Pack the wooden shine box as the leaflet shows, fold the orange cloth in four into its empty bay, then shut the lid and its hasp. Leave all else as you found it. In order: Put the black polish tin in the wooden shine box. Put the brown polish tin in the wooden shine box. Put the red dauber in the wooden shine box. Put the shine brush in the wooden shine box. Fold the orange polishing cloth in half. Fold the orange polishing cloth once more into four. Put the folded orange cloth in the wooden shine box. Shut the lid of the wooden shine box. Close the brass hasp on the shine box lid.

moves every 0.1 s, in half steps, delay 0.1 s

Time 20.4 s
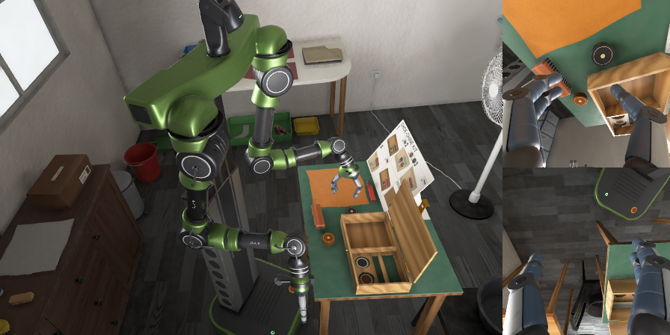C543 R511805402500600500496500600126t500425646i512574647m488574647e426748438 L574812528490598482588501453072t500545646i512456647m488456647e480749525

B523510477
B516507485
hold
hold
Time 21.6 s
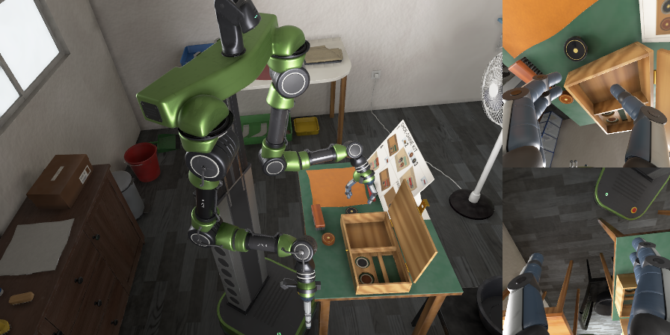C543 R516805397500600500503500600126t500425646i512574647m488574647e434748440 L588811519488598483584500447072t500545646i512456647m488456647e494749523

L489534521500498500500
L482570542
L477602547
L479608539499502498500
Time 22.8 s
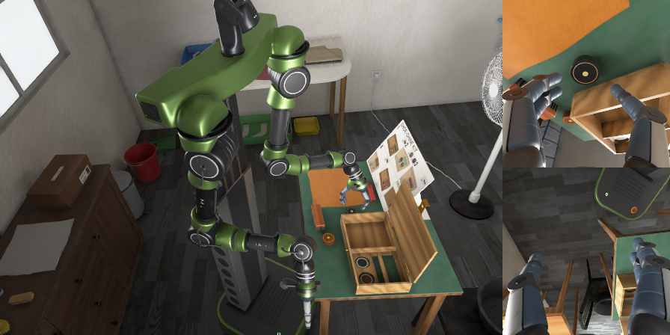C543 R516805397500600500503500600126t500425646i512574647m488574647e434748440 L584830526489598482584500446072t500545646i512456647m488456647e497749520

L497552497501502502500
L497548497t500496500i500504500m500504500
L497544497t500495500i500505500m500505500
L497540497t500495500
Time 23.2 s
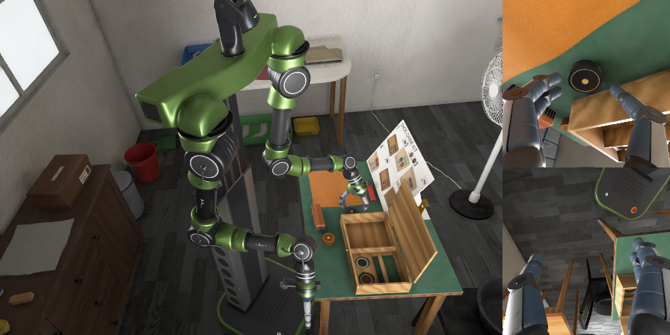C543 R516805397500600500503500600126t500425646i512574647m488574647e434748440 L583837525488598483584501446069t500544646i512458647m488458647e499749521

L498528499t500495500i500505500m500505500
Lt500495500i500505500m500505500
Lt500495500i500505500m500505500
L498500501t500495500i500505500m500505500
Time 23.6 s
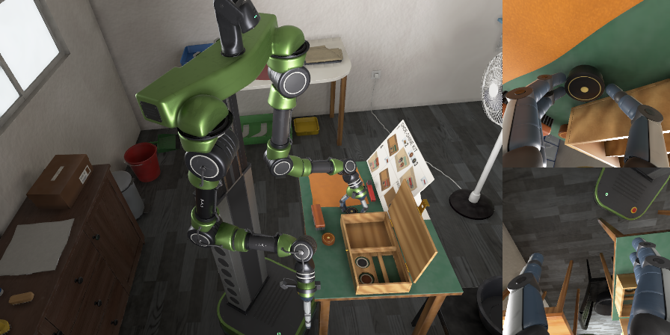C543 R516805397500600500503500600126t500425646i512574647m488574647e434748440 L583842525488598483584501445057t500538646i512463647m488463647e501750522

Lt500495500i500505500m500505500
Lt500495500i500501500m500505500
Lt500496499i500503499m500503499
L498496501t500488497i500510498m500509498
L501474502t500480494i500517496m500515496
L501448504t500478493i500518496m500517496
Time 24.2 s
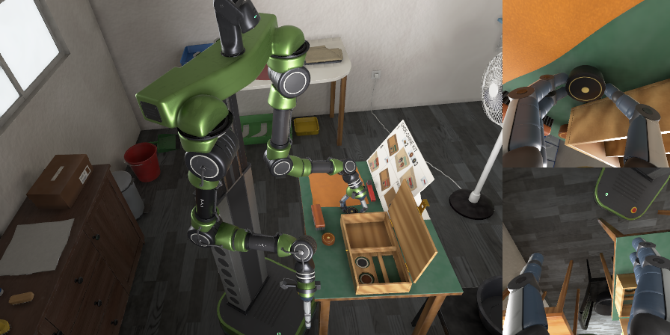C543 R516805397500600500503500600126t500425646i512574647m488574647e434748440 L583842525488598483584501445050t500533645i512466646m488467646e501750522

L504424507t500478494i500519496m500518496
L502420508
L502438506
hold
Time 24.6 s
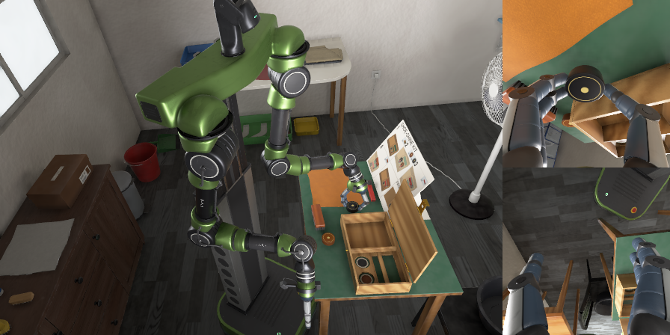C543 R516805397500600500503500600126t500425646i512574647m488574647e434748440 L584831526488598483584500446049t500532645i512466646m488467646e498749521

hold
L500496500500500500500
hold
hold
L495460483502526499500
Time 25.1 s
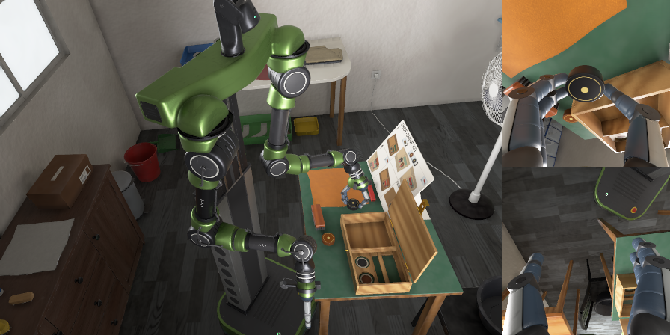C543 R516805397500600500503500600126t500425646i512574647m488574647e434748440 L584828526488598483584500446049t500532645i512466646m488467646e497749521

L492424461504554501500
L491414424506578500500
L492430390507588502500
L494460365509590504500
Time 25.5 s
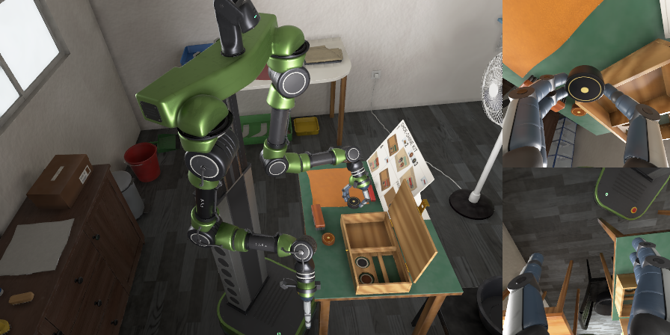C543 R516805397500600500503500600126t500425646i512574647m488574647e434748440 L583820521485598488571502429049t500532645i512466646m488467646e496749522

L495482353509588504500
L495498346512584505500
L493506345512582505500
L491510345511580503500
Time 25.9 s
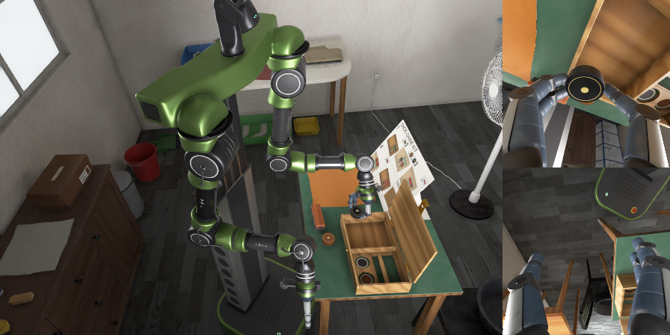C543 R516805397500600500503500600126t500425646i512574647m488574647e434748440 L583815500481598502530508405049t500532645i512466646m488467646e503750528

L488512344511578501500
L486512344508576500500
L484514345508576498500
L479518346510574497500
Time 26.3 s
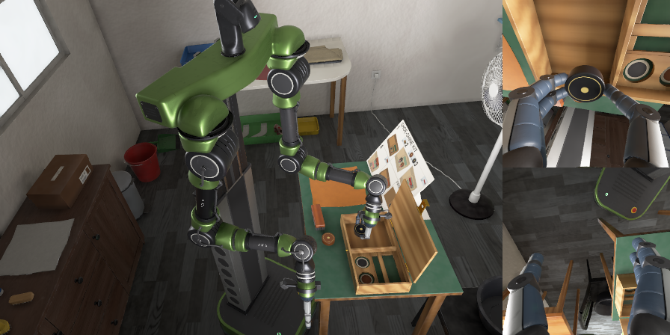C543 R516805397500600500503500600126t500425646i512574647m488574647e434748440 L582817476484597518487516402049t500532645i512466646m488467646e518751525

L475522356510570497500
L479518394506552498500
hold
hold
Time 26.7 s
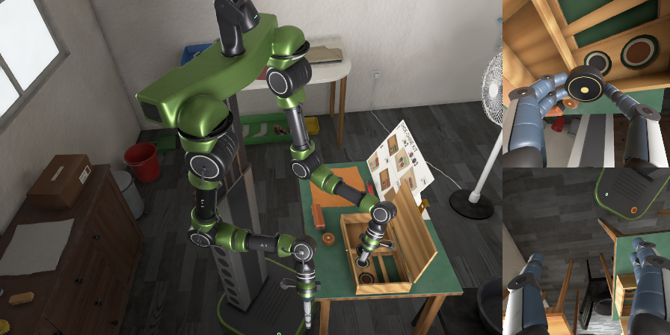C543 R516805397500600500503500600126t500425646i512574647m488574647e434748440 L579820454494596528452521415049t500532645i512466646m488467646e529749513

hold
hold
hold
hold
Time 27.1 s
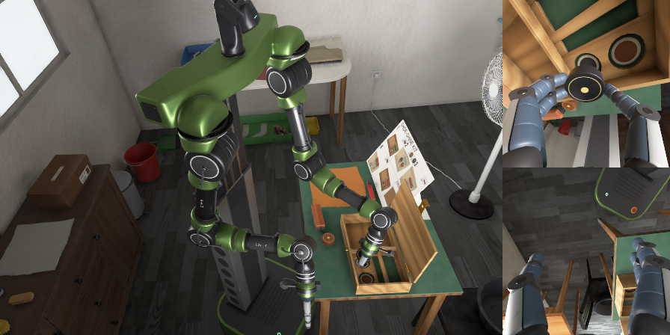C543 R516805397500600500503500600126t500425646i512574647m488574647e433748440 L578821451495596528448521417049t500532645i512466646m488467646e531749511

L499518502
L500536506
L499552511
L501554512
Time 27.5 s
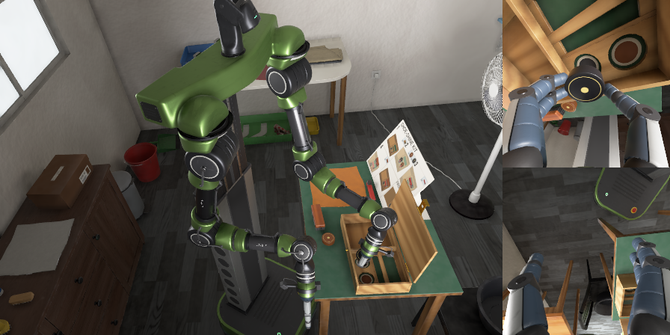C543 R516805397500600500503500600126t500425646i512574647m488574647e433748440 L578823451495596528448521417049t500532645i512466646m488467646e531749511

L501544510
L500534506
L501524504
L501520504
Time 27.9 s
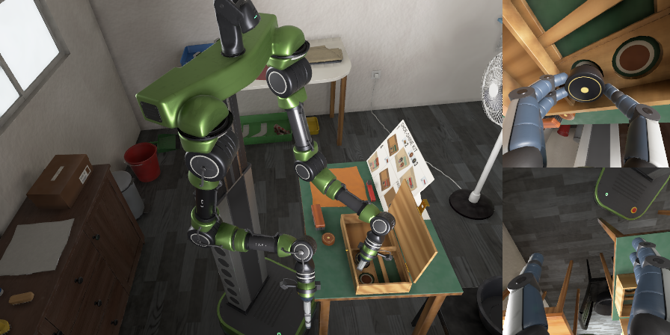C543 R516805397500600500503500600126t500425646i512574647m488574647e433748440 L578831453495596528448521417049t500532645i512466646m488467646e532748510

L501512502
L499506502
L499504502501500498500
hold
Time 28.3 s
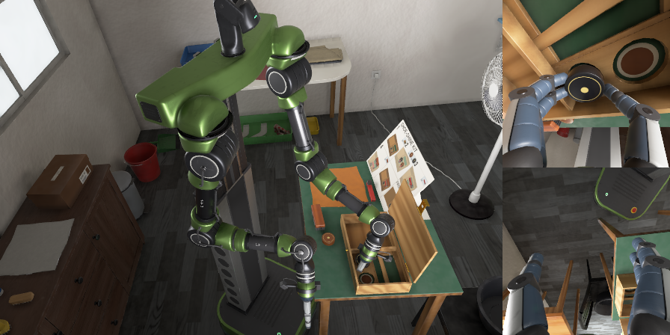C543 R516805397500600500503500600126t500425646i512574647m488574647e433748440 L579833453495596527448521417049t500532645i512466646m488467646e532748510

hold
hold
Lt500490498i500510498m500510498
L498502501t500501500i500501500m500501500
L498502501502500499500t500502500i500499500m500499500
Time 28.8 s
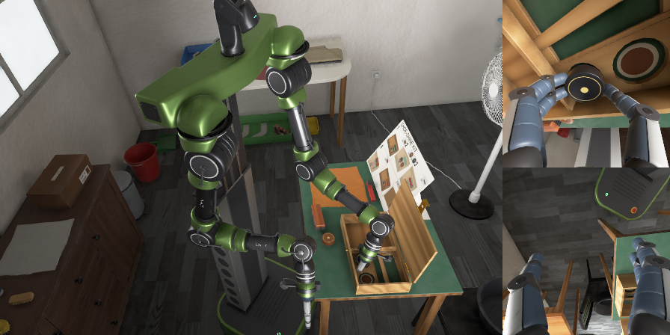C543 R516805397500600500503500600126t500425646i512574647m488574647e434748440 L579833453495596528448521417049t500532644i512465646m488466646e532748510

L498500499t500503500i500498500m500498500
L496492499t500504501i500497500m500498500
L495478497i500498500m500498500
L493460498t500504501
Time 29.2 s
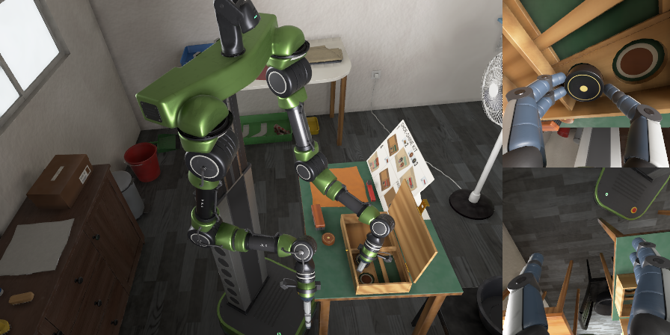C543 R516805397500600500503500600126t500425646i512574647m488574647e434748440 L579833453495596528448522417055t500535645i512462647m488463647e533748509

L495444495t500503500i500501500m500499500
L495436495i500501500
L495436495t500502500
L495452497
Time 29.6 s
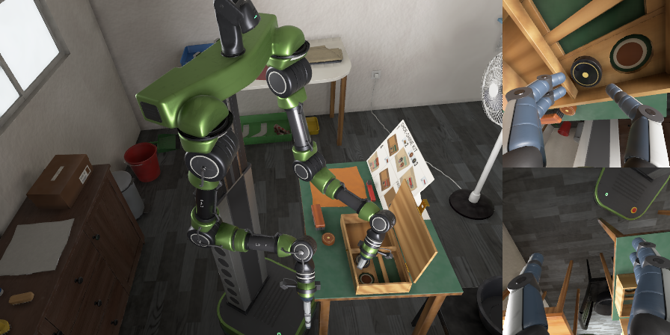C543 R516805397500600500503500600126t500425646i512574647m488574647e433748440 L578825452496596528448522417059t500538645i512462647m488462647e531749511

hold
hold
hold
hold
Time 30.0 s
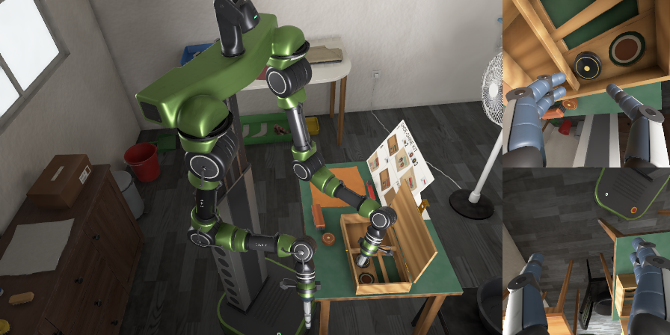C543 R516805397500600500503500600126t500425646i512574647m488574647e433748440 L578820451496596528448522418059t500539645i512462647m488462647e530749511

hold
hold
hold
L497498503
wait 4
L469488539488498501500t500506500i500494500m500494500
L437480576477494500500
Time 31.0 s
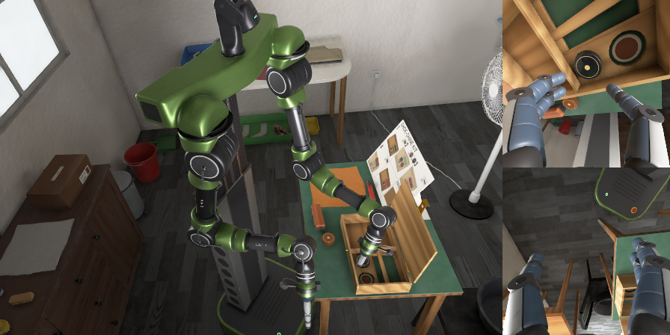C543 R516805397500600500503500600126t500425646i512574647m488574647e433748440 L577820452496596528448522418059t500539645i512462647m488462647e530749512

L405486610474494496500
L391500621479496489500
L386518625480498489500
L392534623481498490500
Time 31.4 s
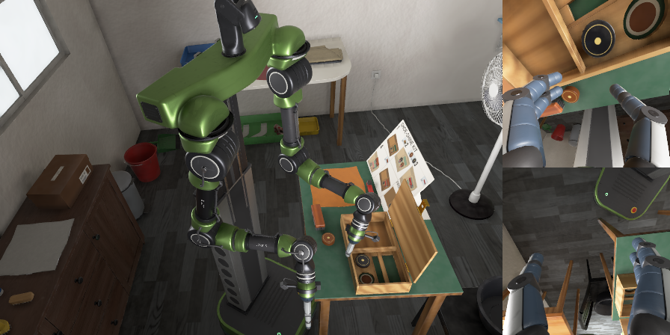C543 R516805397500600500503500600126t500425646i512574647m488574647e433748440 L566818464496598517450513414070t500544645i512457647m488457647e514751528

L414554624476506496500
L440568617475512500500
L464556586480512501500
L480534549488508501500
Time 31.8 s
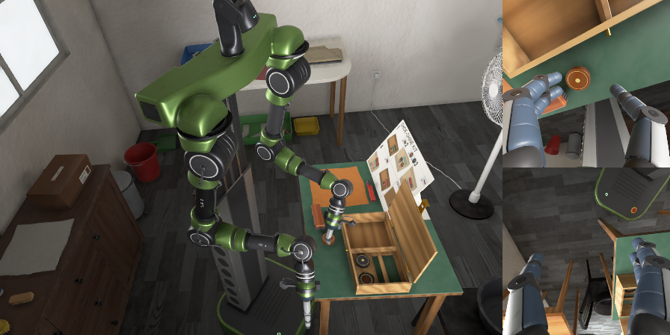C543 R515805397500600500503500600126t500425646i512574647m488574647e434748440 L552825484500600505449504414071t500544645i512457647m488457647e492747542

hold
hold
hold
hold
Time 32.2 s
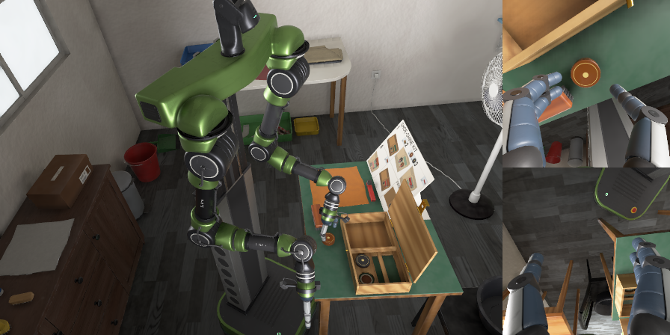C543 R516805397500600500503500600126t500425646i512574647m488574647e434748440 L549830490500600500446500416071t500544645i512457647m488457647e486745541

L499520498
L501540498
L501550498
L501548498t500495500i500504500m500504500
L500544500i500505500m500505500
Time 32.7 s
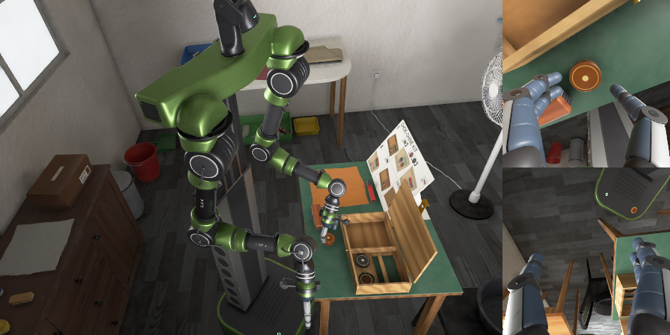C543 R515805397500600500503500600126t500425646i512574647m488574647e434748440 L549834489500600500446500416071t500544645i512457647m488457647e488746540

L500540500t500495500i500505500m500505500
L498528501t500495500i500505500m500505500
L498516501t500495500i500505500m500505500
Lt500495500i500505500m500505500
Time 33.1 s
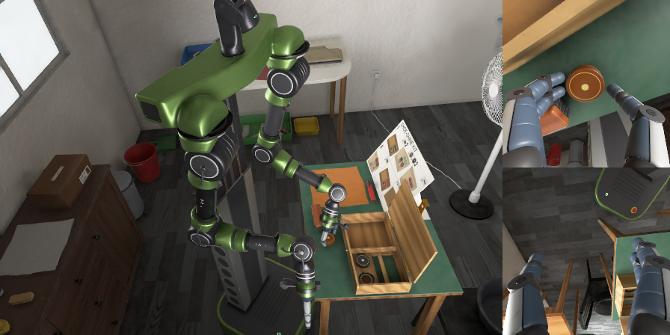C543 R516805397500600500503500600126t500425646i512574647m488574647e434748440 L550840489500600500446500416062t500540645i512461647m488461647e491747539

Lt500495500i500505500m500505500
Lt500495500i500500499m500505500
Lt500497500i500503500m500503500
Lt500489498i500509499m500509499
L500494500t500481495i500516497m500515497
L500472500t500478494i500518496m500517496
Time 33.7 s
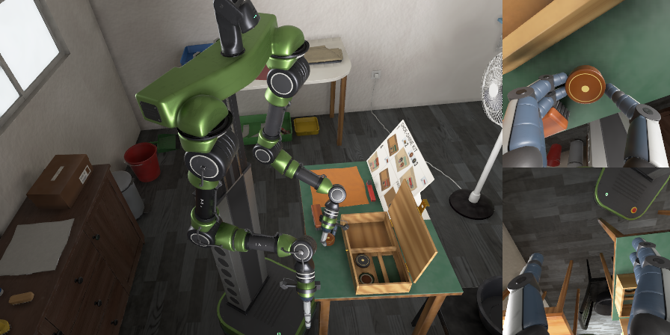C543 R516805397500600500503500600126t500425646i512574647m488574647e434748440 L549842489500600500446500416051t500534645i512465647m488466647e491747539

L500446500t500478494i500519496m500519496
L498426501
L499420502
L499440502
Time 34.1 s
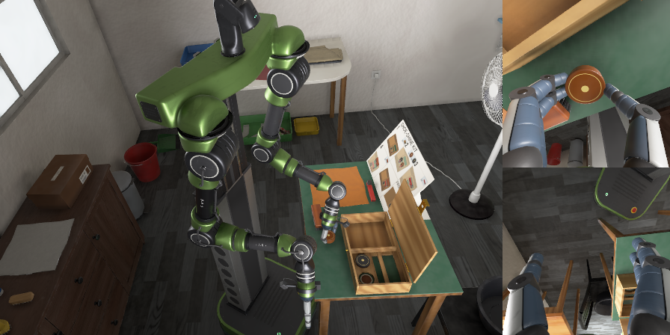C543 R516805397500600500503500600126t500425646i512574647m488574647e434748440 L549835489500600500446500416049t500533645i512466646m488467647e488746540

L499464502
hold
L500496500
hold
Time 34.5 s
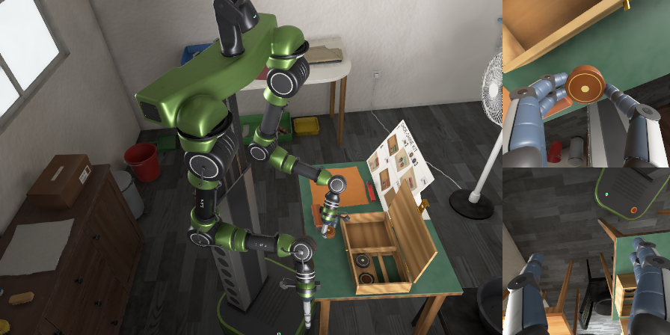C543 R515805397500600500503500600126t500425646i512574647m488574647e434748440 L549828489500600500446500416049t500533645i512466646m488467647e486745541

hold
hold
L515470463497512503500
L530442426494522508500
L554428391490530511500
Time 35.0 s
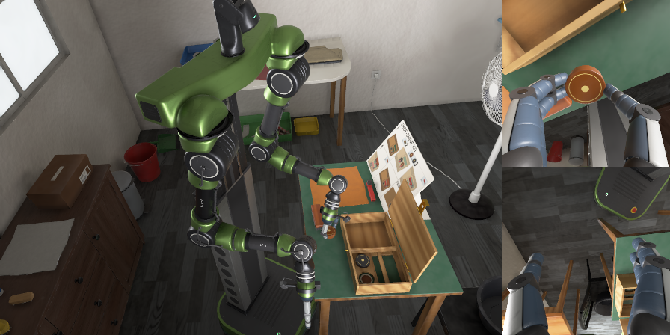C543 R515805397500600500503500600126t500425646i512574647m488574647e434748440 L550826487499600499444499417049t500533645i512466646m488467647e487745541

L569436377488532511500
L584456371488528511500
L592474369488522509500
L596490368490516509500
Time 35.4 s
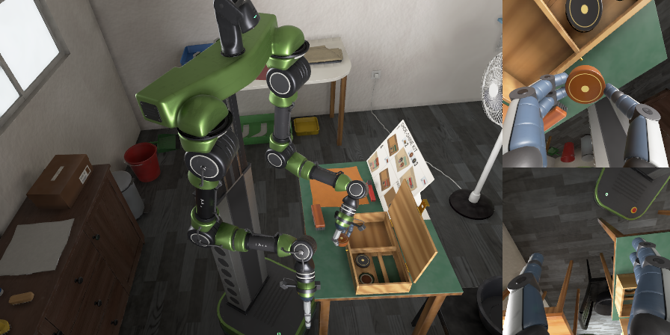C543 R516805397500600500503500600126t500425646i512574647m488574647e434748440 L561817468493600494431491428049t500533645i512466646m488467647e504750534

L596504368489512507500
L587520368491506506500
L576532373491504504500
L551528408
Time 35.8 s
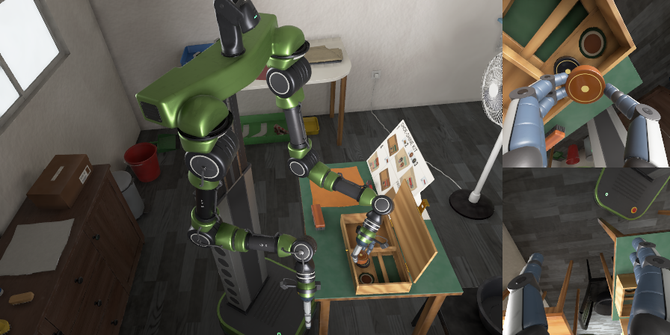C543 R516805397500600500503500600126t500425646i512574647m488574647e434748440 L576818447488599490428484433049t500533645i512466646m488467647e526750518

L528516447
hold
hold
hold
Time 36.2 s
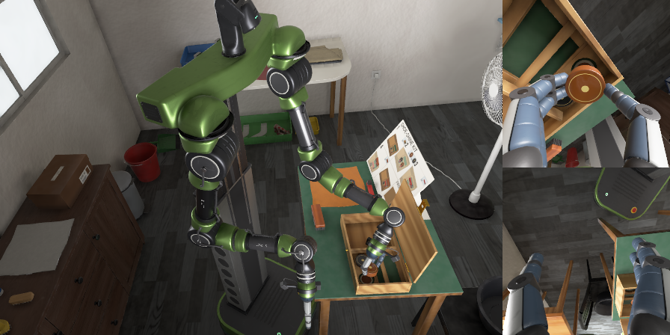C543 R516805397500600500503500600126t500425646i512574647m488574647e433748440 L581821437487598488427483434049t500533645i512466646m488467647e537747509

hold
L496518501
L496538499
L491552498498498501500
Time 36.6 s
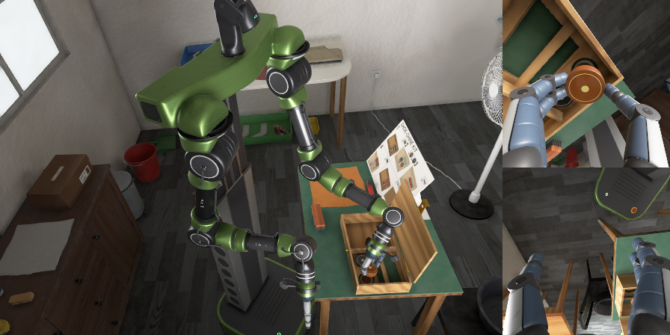C543 R516805397500600500503500600126t500425646i512574647m488574647e433748440 L581822437487598488427482434049t500533645i512466646m488467647e537747509

L491552498
L493542498
L495532497
L496524499
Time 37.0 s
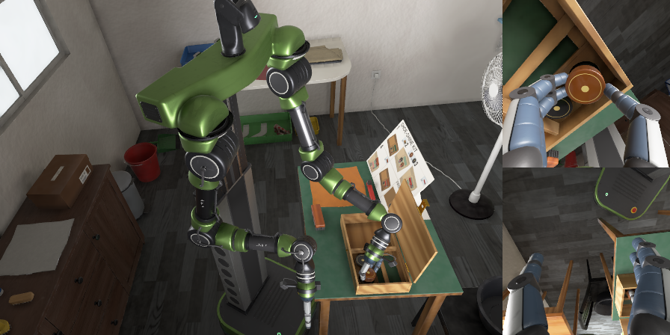C543 R516805397500600500503500600126t500425646i512574647m488574647e433748440 L580830437487598487428482433049t500533645i512466646m488467647e538746507

L496520499
hold
hold
hold
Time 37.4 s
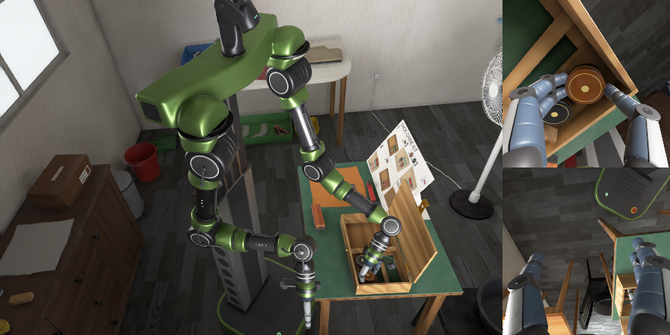C543 R516805397500600500503500600126t500425646i512574647m488574647e433748440 L580833436487598487428482433049t500533645i512466646m488467647e539746506

hold
Lt500489498i500509499m500509499
L499502502t500499500i500501500m500501500
L501502502t500502500i500499500m500498500
L501500504t500502500i500497500m500497500
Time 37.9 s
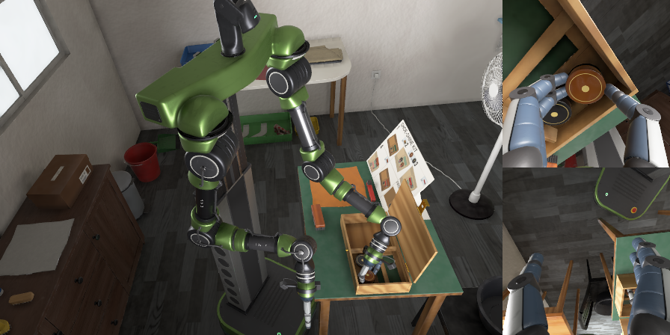C543 R516805397500600500503500600126t500425646i512574647m488574647e434748440 L579833436487598487428482433051t500534645i512466647m488467647e539746506

L501490504t500502500i500496500m500495500
L502478506
L502460506t500502500i500497500
L502444508i500499500m500499500
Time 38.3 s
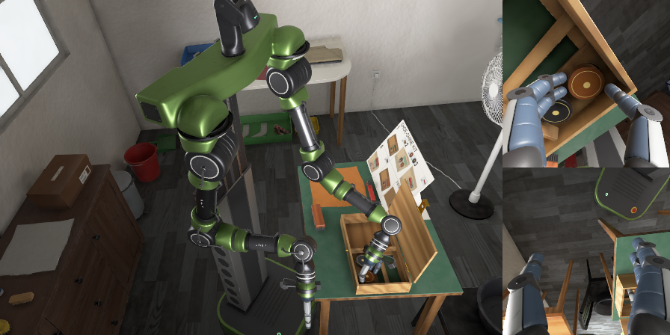C543 R516805397500600500503500600126t500425646i512574647m488574647e433748440 L580832437487598487428482433057t500537645i512463647m488463646e539746507

L504436507
L504434507t500501500
L503452505
hold
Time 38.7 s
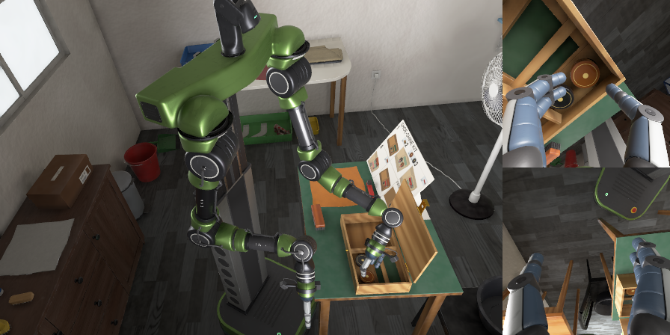C543 R516805397500600500503500600126t500425646i512574647m488574647e433748440 L581822438487598487428482433058t500538645i512462646m488462646e536747509

hold
hold
hold
L508494547504474499500t500492500i500508500m500508500
L521490596506448498500t500488500i500512500m500512500
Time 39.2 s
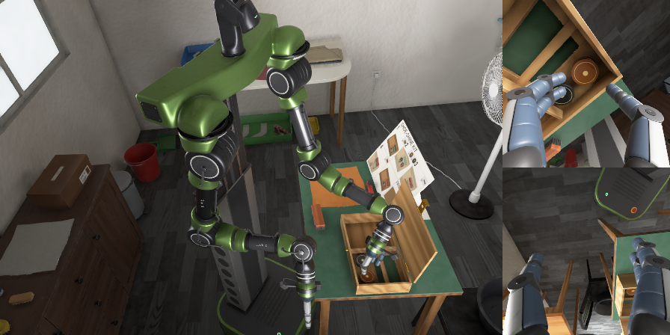C543 R516805397500600500503500600126t500425646i512574647m488574647e433748440 L581820438487598487428482433059t500538645i512462646m488462646e536747510

L529490637508426498500t500488500i500512500m500512500
L533488652505416497500t500498500i500502500m500502500
L534490654505414497500t500491498i500507499m500507499
L534490654505412497500t500499500i500501500m500501500
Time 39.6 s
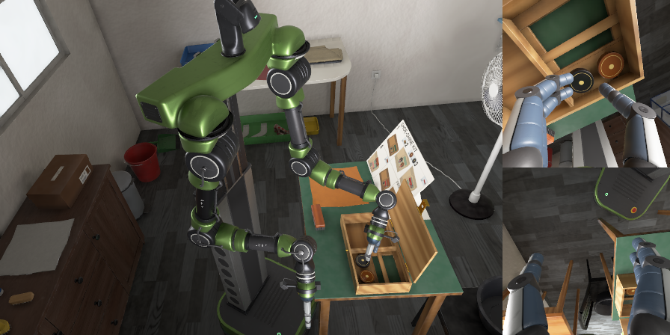C543 R516805397500600500503500600126t500425646i512574647m488574647e433748440 L585819455492599487453485413037t500527645i512473647m488473647e525750521

L536492654505412497500t500491498i500508499m500508499
L538494653507412496500t500501501i500501500m500502500
L538496653507412496500t500495499i500504499m500504499
L538498653508412498500t500503502i500499501m500499501
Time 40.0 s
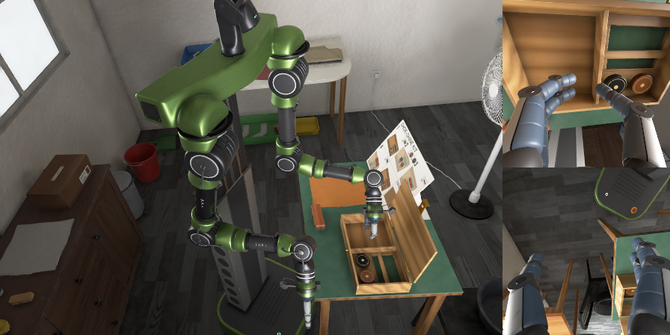C543 R516805397500600500503500600126t500425646i512574647m488574647e434748440 L591818479499599487498487401027t500522644i512478646m488478646e510751528

L538502655506410500500t500502501
L538506655506410500500
L540512655507410502500
L542518652505412503500
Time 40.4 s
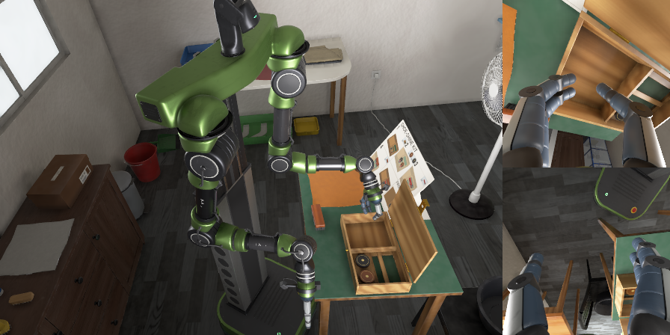C543 R516805397500600500503500600126t500425646i512574647m488574647e434748440 L597818503504599491544490411030t500524645i512477647m488477647e502750527

L542524652503414503500
L542528652503416503500
L542532652503416503500
L542532652505416503500
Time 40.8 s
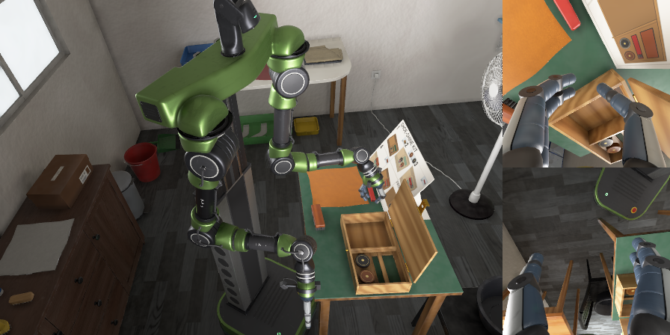C543 R516805397500600500503500600126t500425646i512574647m488574647e434748440 L604821527505600494580492441031t500524645i512476647m488476647e504750524

L539534651504416501500
L538532645504420499500
L528524606504442499500
hold
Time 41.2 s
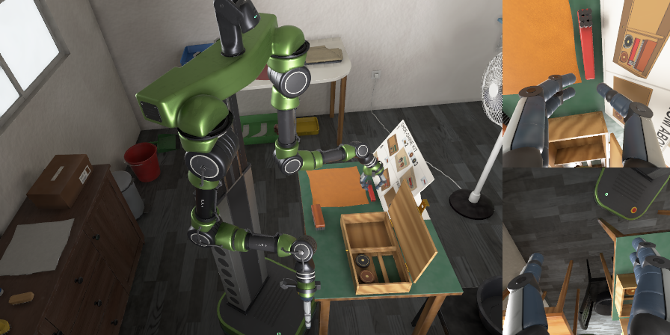C543 R516805397500600500503500600126t500425646i512574647m488574647e434748440 L611826550506600498598494482031t500524645i512476647m488476647e512751525

hold
hold
hold
hold
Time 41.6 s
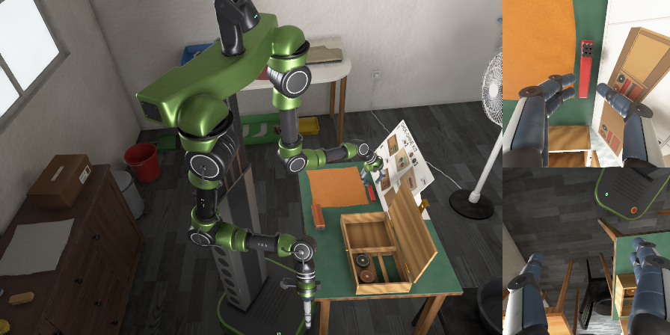C543 R516805397500600500503500600126t500425646i512574647m488574647e434748440 L613828558506600500600494496031t500524645i512476647m488476647e515751526

L499526498
L501550498500498500500
L501562498
L501560498t500496500i500505500m500505500
